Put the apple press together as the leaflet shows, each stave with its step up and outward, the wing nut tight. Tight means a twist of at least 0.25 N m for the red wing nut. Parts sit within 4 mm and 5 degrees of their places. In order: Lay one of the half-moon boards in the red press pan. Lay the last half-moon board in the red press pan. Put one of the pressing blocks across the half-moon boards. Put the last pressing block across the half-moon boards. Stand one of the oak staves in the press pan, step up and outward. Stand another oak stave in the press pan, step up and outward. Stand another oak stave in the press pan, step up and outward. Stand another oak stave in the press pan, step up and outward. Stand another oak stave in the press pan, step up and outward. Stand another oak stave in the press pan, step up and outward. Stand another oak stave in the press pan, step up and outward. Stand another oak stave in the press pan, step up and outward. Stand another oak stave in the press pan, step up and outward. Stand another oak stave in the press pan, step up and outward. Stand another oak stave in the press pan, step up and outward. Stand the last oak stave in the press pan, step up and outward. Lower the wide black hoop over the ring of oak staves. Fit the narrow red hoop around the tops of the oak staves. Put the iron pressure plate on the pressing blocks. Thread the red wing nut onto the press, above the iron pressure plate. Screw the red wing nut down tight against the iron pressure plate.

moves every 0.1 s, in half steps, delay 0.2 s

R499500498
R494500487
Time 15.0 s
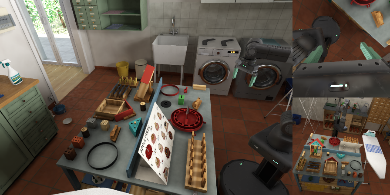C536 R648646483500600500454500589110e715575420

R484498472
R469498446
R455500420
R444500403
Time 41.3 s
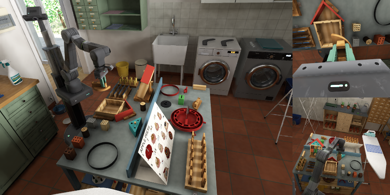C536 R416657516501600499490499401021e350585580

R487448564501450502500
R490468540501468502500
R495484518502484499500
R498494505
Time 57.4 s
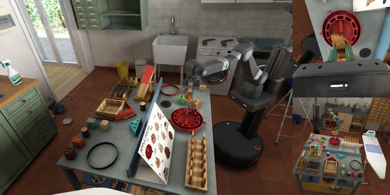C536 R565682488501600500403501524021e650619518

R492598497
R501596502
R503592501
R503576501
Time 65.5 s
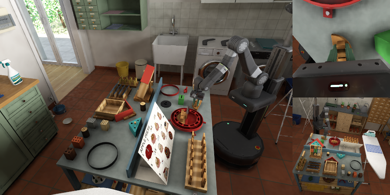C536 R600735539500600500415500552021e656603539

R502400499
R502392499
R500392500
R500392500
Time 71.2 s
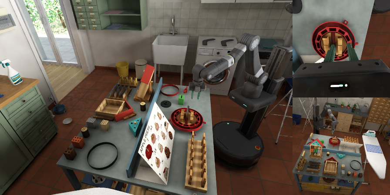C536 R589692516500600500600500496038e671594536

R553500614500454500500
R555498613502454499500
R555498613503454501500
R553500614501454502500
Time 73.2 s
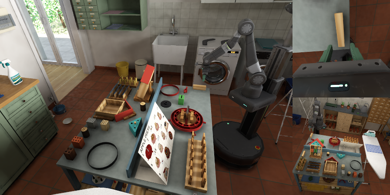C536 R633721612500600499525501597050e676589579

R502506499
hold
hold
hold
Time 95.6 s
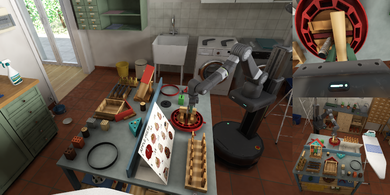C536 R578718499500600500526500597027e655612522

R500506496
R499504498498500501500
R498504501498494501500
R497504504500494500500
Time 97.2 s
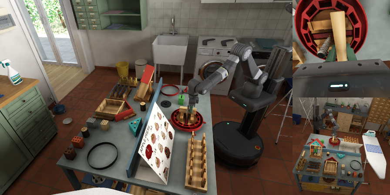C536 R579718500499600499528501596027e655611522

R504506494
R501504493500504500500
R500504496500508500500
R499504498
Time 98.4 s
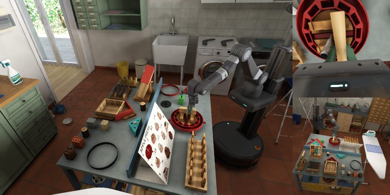C536 R578718499500600500526500597027e654612522

R503504505500502500500
R503504507500496500500
R506504508500494500500
hold
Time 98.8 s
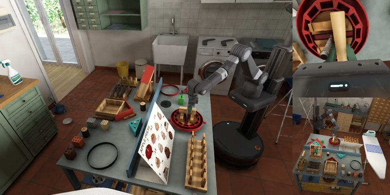C536 R578718499500600499527501596027e654612522

R505504506500504500500
R506504504500508500500
hold
R506504499500496500500
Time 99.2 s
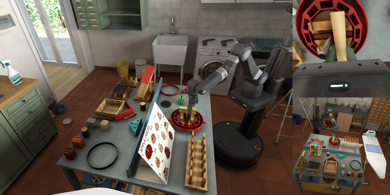C536 R578718500499600499527501596027e655611523

R508506498500492500500
R508506498
R507504497501502497500
R508506498499508498500
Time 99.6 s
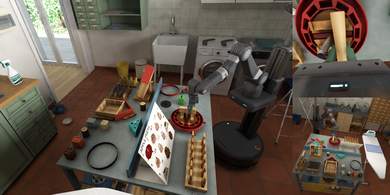C536 R578718500499600499525501597027e655611523

R504504498
R504506498500498500500
R501506497500494500500
R501504497500494500500
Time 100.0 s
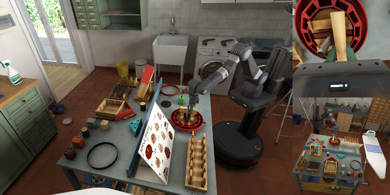C536 R579718499500600499528501596027e655611522

hold
hold
R502498499500500500500
R502500499500502500500
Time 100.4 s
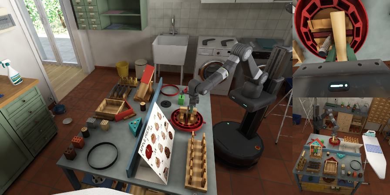C536 R579718499500600500525500597027e655611522

R500500500498504501500
R498502501
R496502502
hold
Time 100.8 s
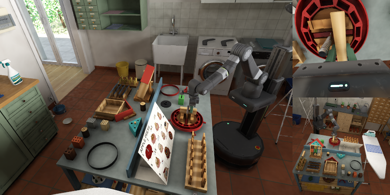C536 R579718499500600500527501596027e655611522

R498504501
hold
hold
R501498502
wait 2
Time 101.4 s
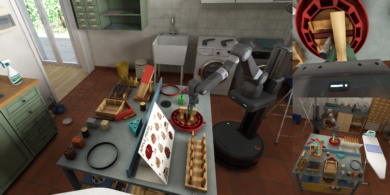C536 R578718499500600500527500596027e655612522

hold
R503500501500500500511
hold
hold
hold
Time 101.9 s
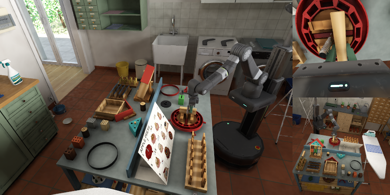C536 R578718499500600499527501596029e655612522

R500492500
R501476502
R501454502
R501424502
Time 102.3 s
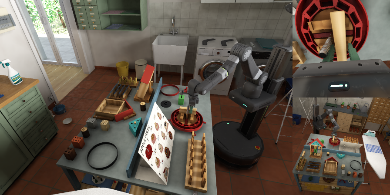C536 R578717499500600499527501596038e655611523

R507400505
R520394510
R537400518
R560412527
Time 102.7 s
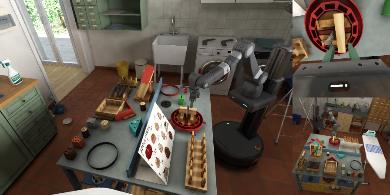C536 R579699500499600499527501596038e663603526

R577422536
R588430540
R593436542501500497500
R596440543
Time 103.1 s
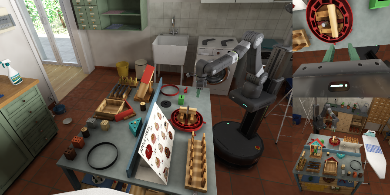C536 R593680506499600499527501596038e679589535

R596440543
R596438543
R594438543
R593440542
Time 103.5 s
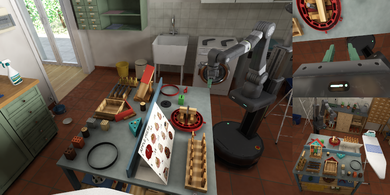C536 R614667515500600499527501596038e700579546

R595440541
R593440542
R583446538
R560460527
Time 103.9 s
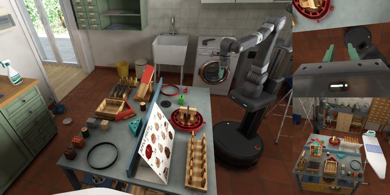C536 R635653524500600499527501596038e722575559

R535478517
R513492505
R503498501
hold
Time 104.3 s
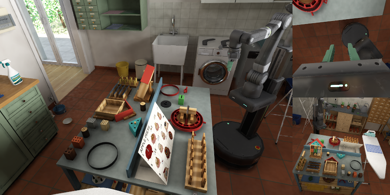C536 R646646530500600499527501596038e731575564

hold
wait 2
R499500498
hold
hold
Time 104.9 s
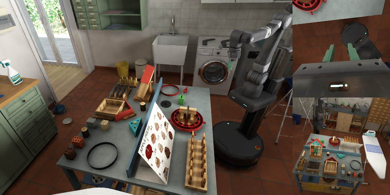C536 R646646530500600500527500596038e731575564

R500500500
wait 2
B497496500
B490488501
B481478501
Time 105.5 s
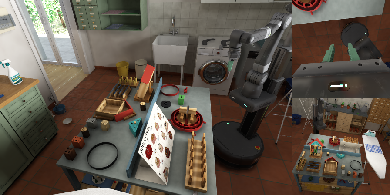C536 R646646530500600500527500596038e731575565

B473468501
B467461502
B463457503
B461454502
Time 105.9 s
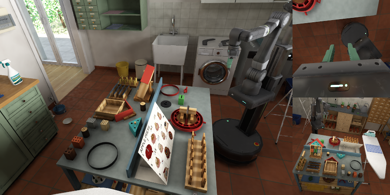C536 R652646549500600500526500596038e736575581

B461453502
B463456502
B466460502
B471466502
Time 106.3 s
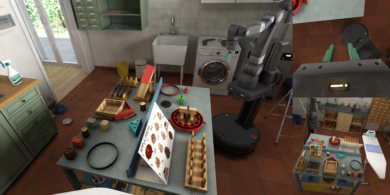C536 R658646572500600499526500597038e743575607

B478474502
B487484501
B495493500
B499495503
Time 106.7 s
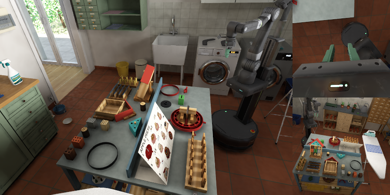C536 R663646587500600499525501597038e747575622

B499488510
B498477518
B497467525
B496458531
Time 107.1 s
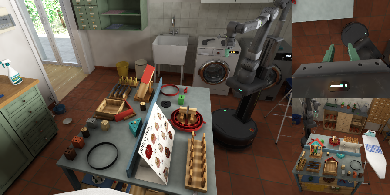C536 R662646588500600500522500597038e745575627

B495451536
B495446540
B496441544
B496437548
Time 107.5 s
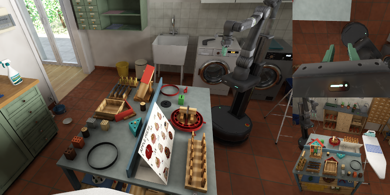C536 R659646598500600500512500599038e737575646

B496434550
B496434550
B495434549
R499500498 B495436548
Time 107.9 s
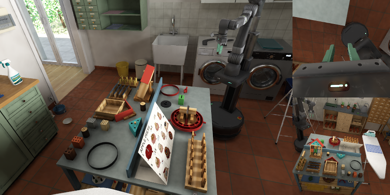C536 R652646611500600500496500600038e723575669

B496440546
B496445542
B496450537
B496457532
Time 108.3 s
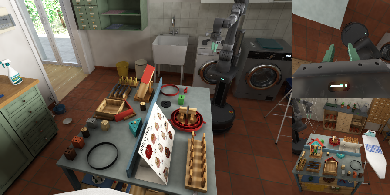C536 R645646621501600500482500598038e706575689

B497466526
B498475519
B498484512
B499493506
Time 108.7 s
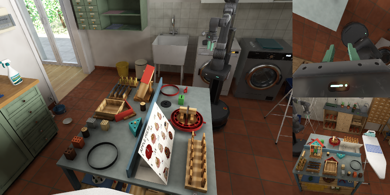C536 R639646627501600500474500597038e695575699

hold
hold
hold
hold
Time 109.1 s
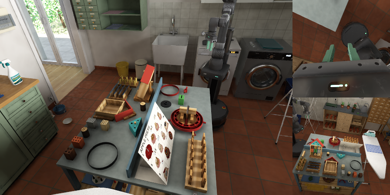C536 R639646627501600500473500596038e694575700

hold
B502497500
B505491499
B508483498
B512475498
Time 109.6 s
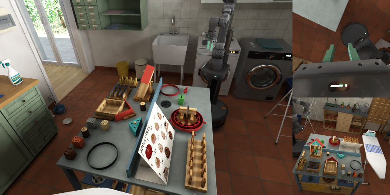C536 R638646627500600500473500596038e692575701

B516469498
B519463497
B521458496
B523453495
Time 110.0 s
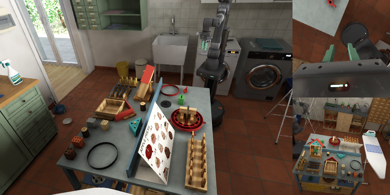C536 R622646630500600500474500597038e677575703

B526448495
B528444495
B529442495
B530440494
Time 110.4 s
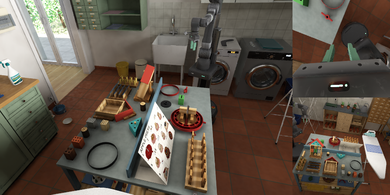C536 R595646634500600500475500597038e652575706

B531439494
B531439494
B530439494
B530440495
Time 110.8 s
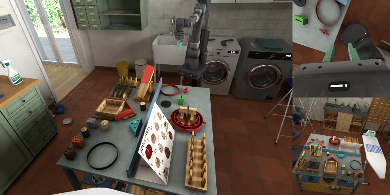C536 R564646640501600500477500597038e622575711

B529443495
B527447495
B525450495
B522455496
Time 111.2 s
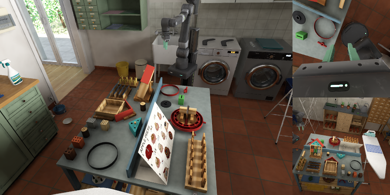C536 R534646647501600500479500598038e593575716

B520460496
B517466497
B514473498
B510480498
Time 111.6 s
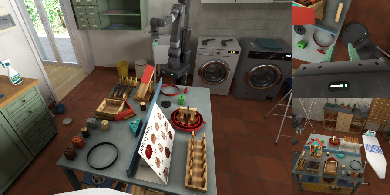C536 R513646651501600500480500598038e573575720

B507486498
B503493499
hold
hold
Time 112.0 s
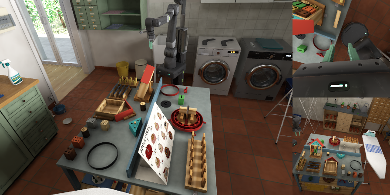C536 R505646653501600500480500598038e566575722

hold
hold
R496516497500504500512
R495538494500508500500
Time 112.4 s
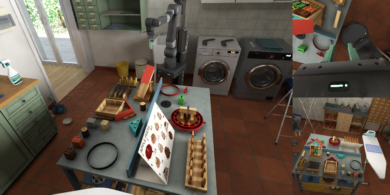C536 R506646653501600500480500598038e566575722

R490568489500514500500
R488594484500520500500
R486606480500522500500
R483608479500522500500
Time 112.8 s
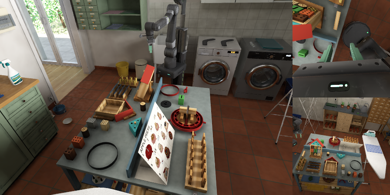C536 R504661651501600500491500600050e563575716

R484610481501524502500
R484610481499524503500
R486610480498522501500
R487608482498520501500
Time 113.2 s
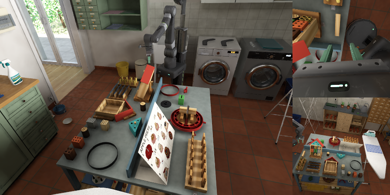C536 R500688645500600500511500599050e554576702

R489602487498516501500
R495596494500510500500
R496592497
R500586500
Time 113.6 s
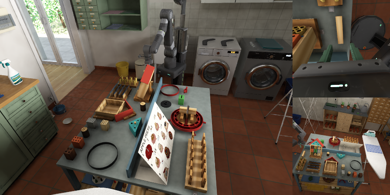C536 R498709643501600500521499598050e543582685

R501566502498500501500
R501544502
R501520502
hold
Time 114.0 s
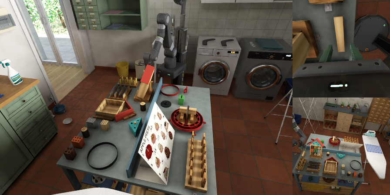C536 R498724643500600500521500598050e536588674

hold
R503500501
hold
R503508501
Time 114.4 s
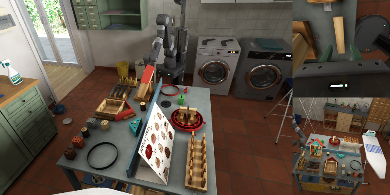C536 R498725643500600500521500598050e536588674

R506522499
R509538496
R509554496
R508552498
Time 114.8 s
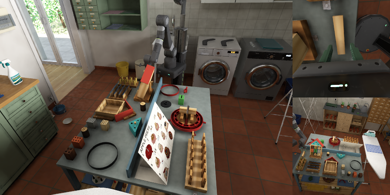C536 R499730642500600500521500598050e534590670

R504536500499502503500
R501518502
R501508502500500500500
hold
